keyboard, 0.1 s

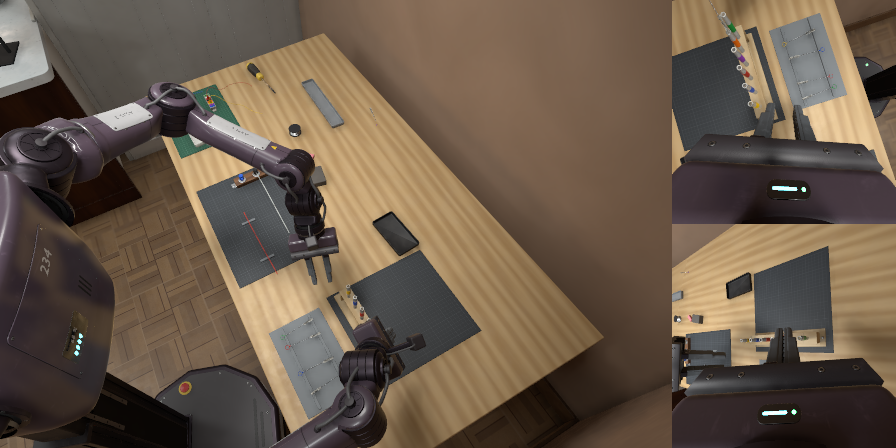R 71 895 312, 28 78 56, 47 40 -79, 1. L -77 944 474, 14 86 -48, -99 10 -11, 26. Base. Camera 1905, -4 83 55, 100 5 0

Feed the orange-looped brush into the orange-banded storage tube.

R> a3 r1 w6 k3 l2 x1
